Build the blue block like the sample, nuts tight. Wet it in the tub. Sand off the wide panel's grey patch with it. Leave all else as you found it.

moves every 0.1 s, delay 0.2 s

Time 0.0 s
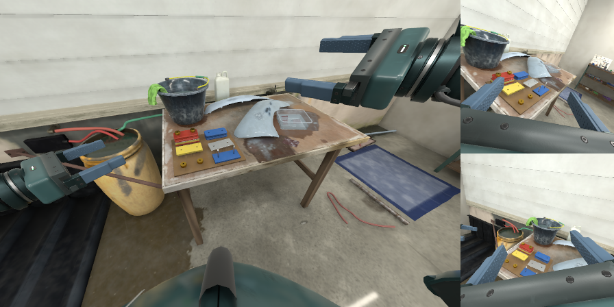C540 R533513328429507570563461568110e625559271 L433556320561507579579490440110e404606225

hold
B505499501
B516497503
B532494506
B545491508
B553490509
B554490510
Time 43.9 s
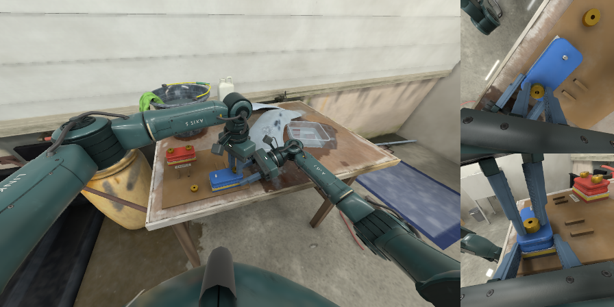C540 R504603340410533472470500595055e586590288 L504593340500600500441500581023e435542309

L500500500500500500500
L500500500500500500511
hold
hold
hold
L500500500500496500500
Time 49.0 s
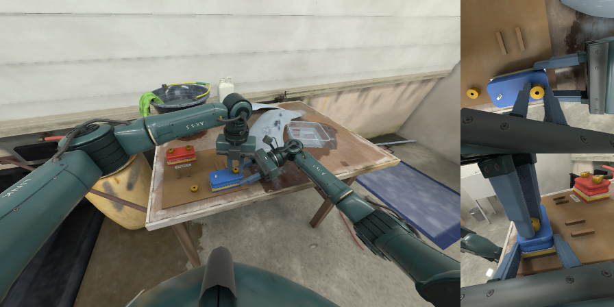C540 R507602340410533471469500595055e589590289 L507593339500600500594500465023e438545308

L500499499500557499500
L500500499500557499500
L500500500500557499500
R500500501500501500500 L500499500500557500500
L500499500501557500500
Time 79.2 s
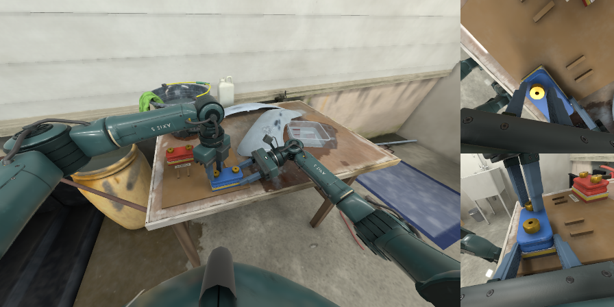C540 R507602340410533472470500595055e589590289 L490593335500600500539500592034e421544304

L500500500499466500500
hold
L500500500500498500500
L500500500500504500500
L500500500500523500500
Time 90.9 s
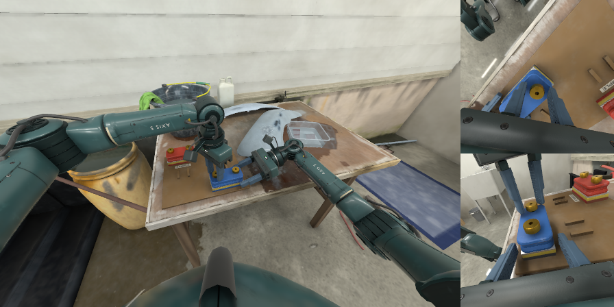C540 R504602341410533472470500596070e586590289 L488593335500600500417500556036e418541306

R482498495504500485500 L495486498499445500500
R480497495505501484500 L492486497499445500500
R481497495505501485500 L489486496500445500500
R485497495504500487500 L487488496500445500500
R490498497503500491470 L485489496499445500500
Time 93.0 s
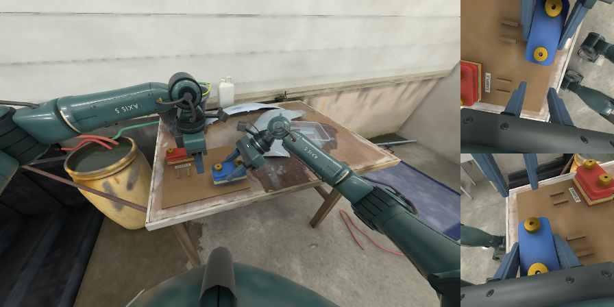C540 R496591340425564484480500598055e587579297 L477581332500600500526500403036e408534301

R522490520500519501500
R522491521500519501500 L500500501500499500476
R522491521500519500500 L504500504501498498500
R522491520500519500500 L510499509503496495500
R523491521501519500500 L519499516505493489500
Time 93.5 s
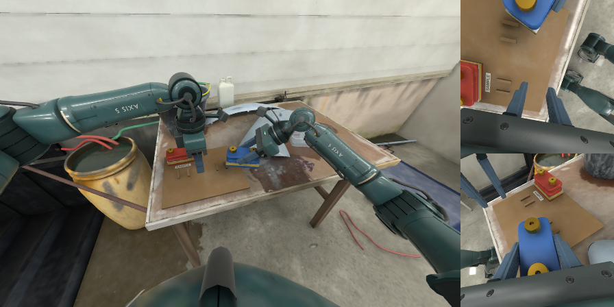C540 R511585351424564511514500599055e599577293 L480581332501600500528500404024e411534300

R524492521500519500500 L527498524508490485500
R525492521500519500500 L533499530509488483500
R527492522500519500500 L536499533510487481500
R528493523500519500500 L538501535511487480500
R528493523500519501500 L538502536512488481500
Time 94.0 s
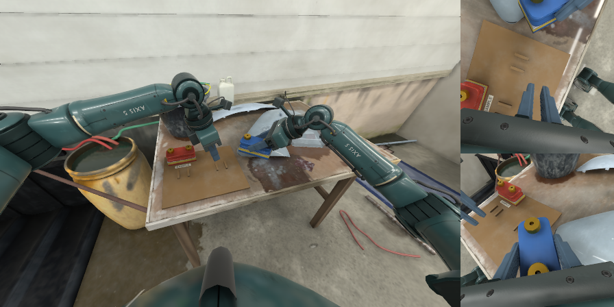C540 R521581363433565537549500587055e602574289 L493580345526595516545503411012e411539303

R531494524501520500500 L539504537512489482500
R533495525500520500500 L539506538512489482500
R534496526500519500500 L539508538512489482500
R537497527500519500500 L538510537512490484500
R540498529500519500500 L536511535512492486500
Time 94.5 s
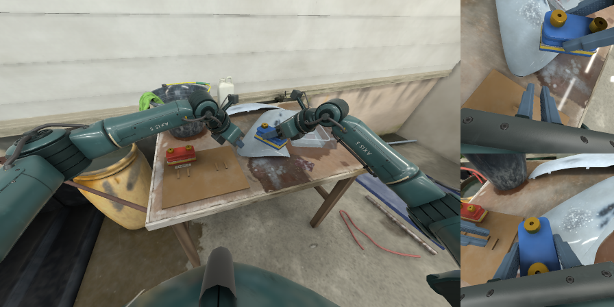C540 R540578376450564558576500565055e609572288 L516582364549576542564501423012e423548305

R542499531500519500500 L532511530511494489500
R544499532501519500500 L523509522508496492500
R545499532501519500500 L514506514505497495500
R545500532500519500500 L506503507
R545500532500520500500 L502501502501499499500
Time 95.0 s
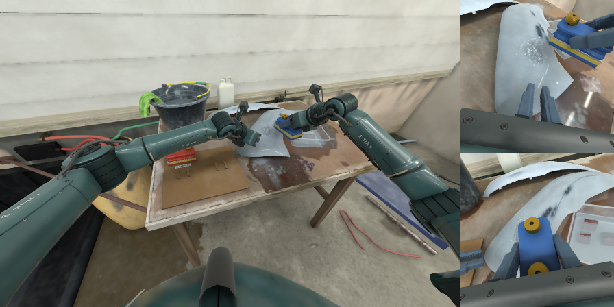C540 R563578393473564572594500535055e608569290 L531587378557558558571500430012e435557306

R546501532500520500500
R545501531500519500500
R542502528500517500500
R534505523501514500500
R521510514501509500500
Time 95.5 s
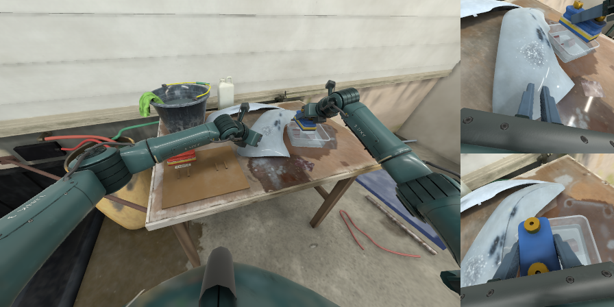C540 R587580410499565576600500501055e602565297 L531587379557557559572500430012e436558306

R509514506500504499500
R501509502500501499500
hold
hold
R500499499
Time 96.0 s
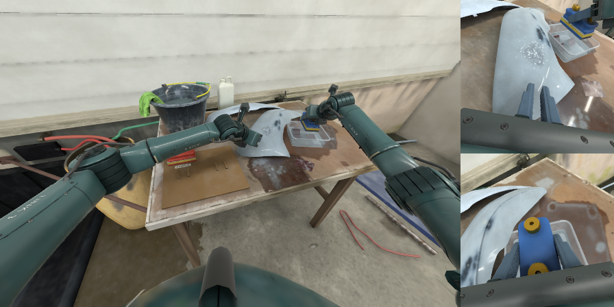C540 R593584414506564576600500492055e599565299 L531587379557557559572500430012e436558306

R500500499
R500505499
R500510499
R500517498
R499521498499499500500
R500521499
R500519499
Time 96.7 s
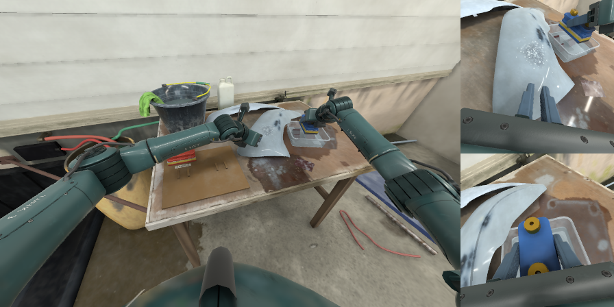C540 R593590413506564576600500492055e600567298 L531587379557557559572500430012e436558306

R499516499
R499512500
R500506500
hold
hold
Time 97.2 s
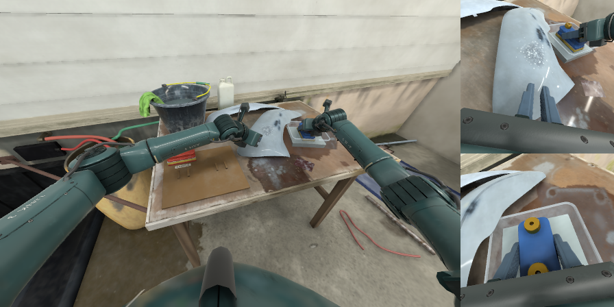C540 R593599413505565576600500493055e599570297 L531587379557557559572500430012e436558306

hold
hold
hold
hold
R500492500
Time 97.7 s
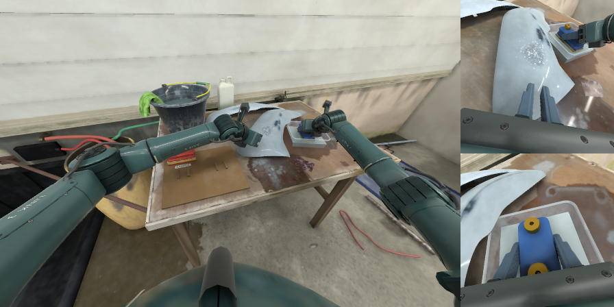C540 R593599413505565576600500493055e599570297 L531587379557557559572500430012e436558306

R500486500
R499484500
R500487499
R500488499
R500489500
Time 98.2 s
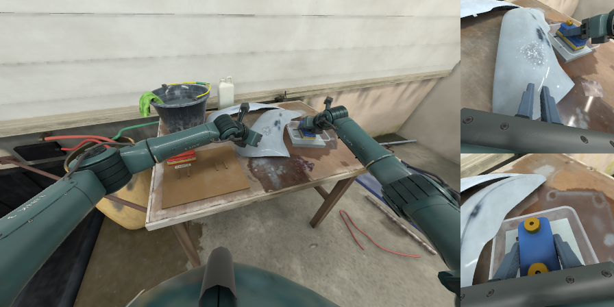C540 R593595413505565576600500493055e599568298 L531587379557557559572500430012e436558306

R500490500
R500491500
R500490500
R500490499
R500490499
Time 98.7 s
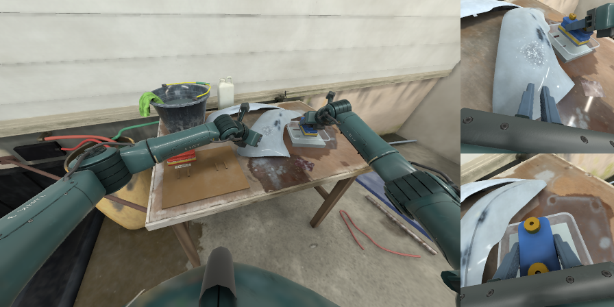C540 R593590413505565576600500493055e600566298 L531587379557557559572500430012e436558306

R500489500
R499484500
R497479499501499500500
R488481499501493499500
R478485499502487498500
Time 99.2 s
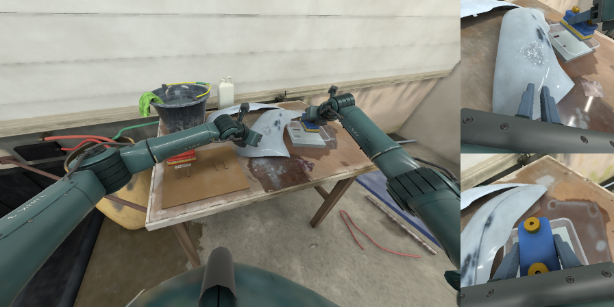C540 R592583413505565576600500493055e600564299 L531587379557557559572500430012e436558306

R471491499502483498500
R469494499503482498500 L500501500
R467495498503482497500 L504506500
R466496498502482497500 L508513501
R464496498502481497500e491502505 L508515501
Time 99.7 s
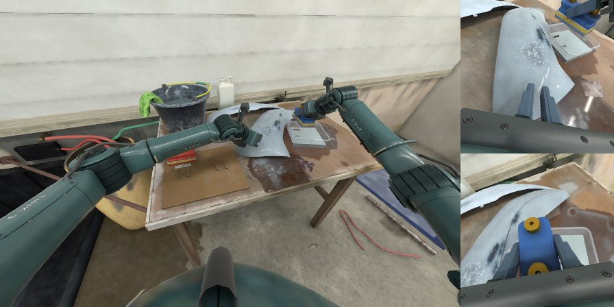C540 R580578412487562577598496519055e600563299 L531588379557557559572500430012e436558306

R463497497502481498500e489503506 L505514501
R461499496502482498500 L503512500
R460500497503482497500 L501511500
R457501497503482497500 L500509500
R459503497502483498500 L500512500
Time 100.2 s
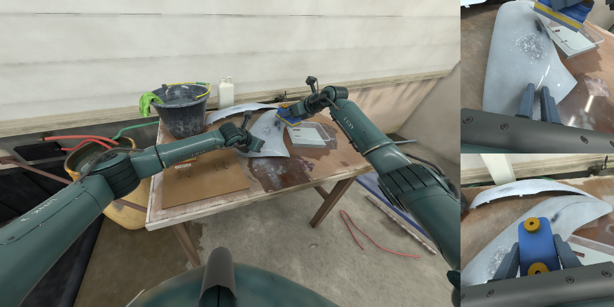C540 R561578409465561571586490550055e596566300 L536596377557557559571500430012e441563304

R471510498501488499500
R484516499501494499500
R494517500500497500500
R498512501
R501506501
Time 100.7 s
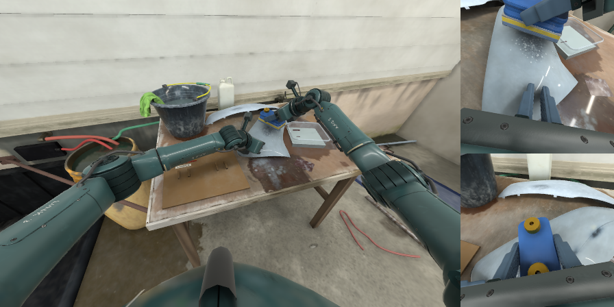C540 R543582410452560564572486568055e589567305 L534595380558555560572501430012e439563305

hold
hold
R501500501
hold
hold
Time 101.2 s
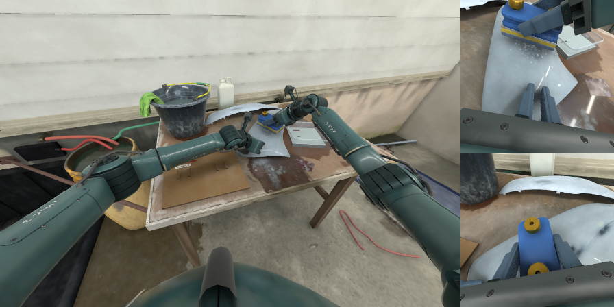C540 R543585410451560563572486568055e588568304 L534595380558555560572501430012e439563305

hold
R501501502
hold
hold
hold
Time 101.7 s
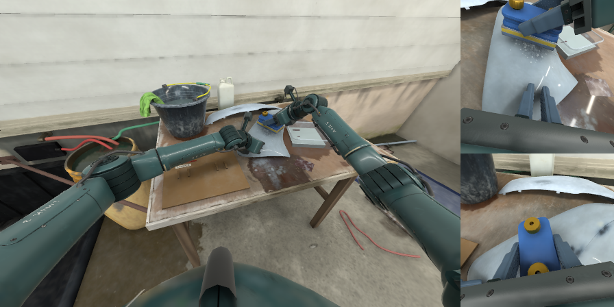C540 R543585410451560563572486568055e588568305 L534595380558555560572501430012e439563305

R496503495500501498500
R487507484501501496500
R481511476501501495500
R480515474500500494500
R487513487498500495500
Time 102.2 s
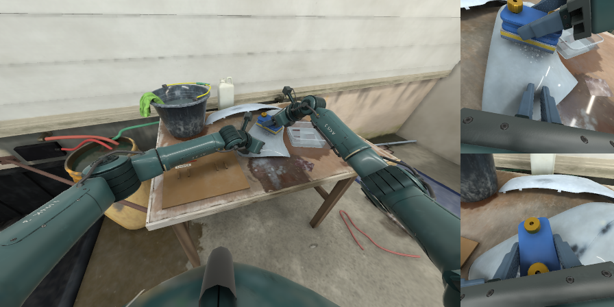C540 R540586405454561565572483567055e592571301 L534595380558555560572501430012e439563305

R501509510496500497500
R512505527495500499500
R518503533495501500500
hold
R500510496499501499500
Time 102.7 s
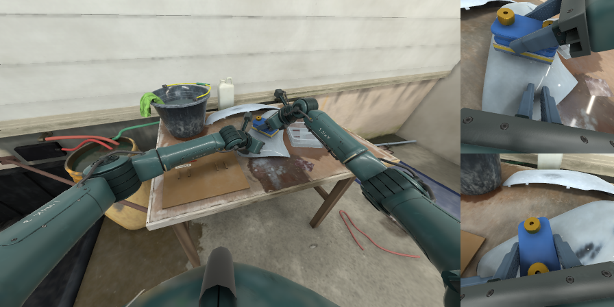C540 R538586407457565563571481568055e587567306 L534595380558555560572501430012e439563306

R490513477502500499500
R487515469503499499500
R495512482501499501500
R508506506499499503500
R520502523497500505500
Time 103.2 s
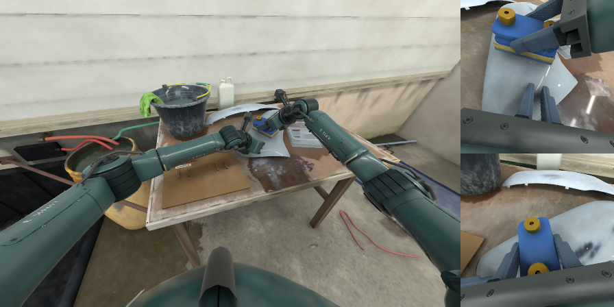C540 R535587401457562565571479567055e593572300 L534595380558555560572501430012e439563306

R525501530498500505500
R518503517500500504500
R504508493503500503500
R494511475504500502500
R489513468504499502500
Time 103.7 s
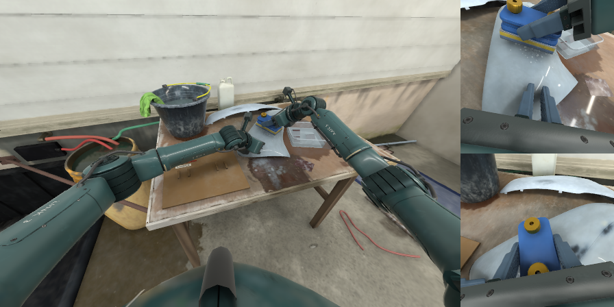C540 R542585408451558565572485568055e592571302 L534595380558555560572501430012e439563305

R495511482502499502500
R507505506499499503500
R517502525497499503500
R521501532496500503500
R513504519
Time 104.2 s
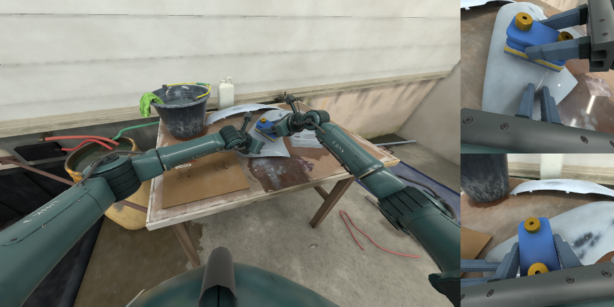C540 R541586401447552567572485568055e596574297 L534595380558555560572501430012e439563306

R498509496500501499500
R486512479502500497500
R481514472501500496500
R487512485499500497500
R500507510495500498500
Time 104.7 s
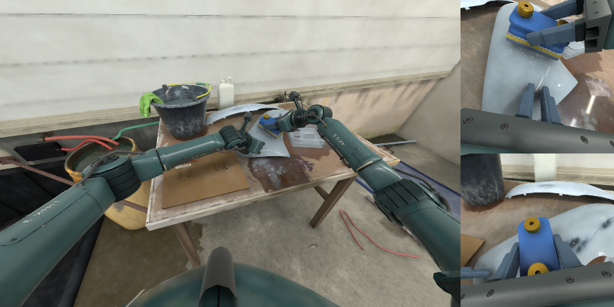C540 R541586401448552568572484568055e598575295 L534595380558555560572501430012e439563305

R510503529493500498500
R514503536493501498500
R512504528495501498500
R506506514 L499512500
hold
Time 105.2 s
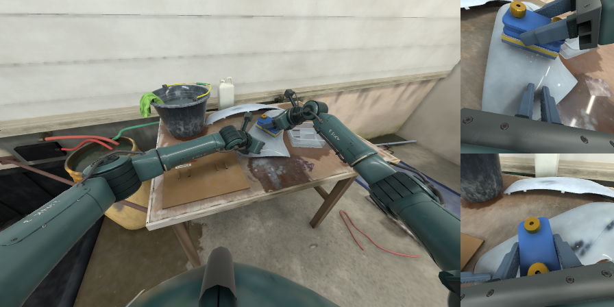C540 R543585409451558564572486568055e590568304 L534596380558555560572501430012e439563306

R502508503
hold
hold
R502508502
R496510494499500498500
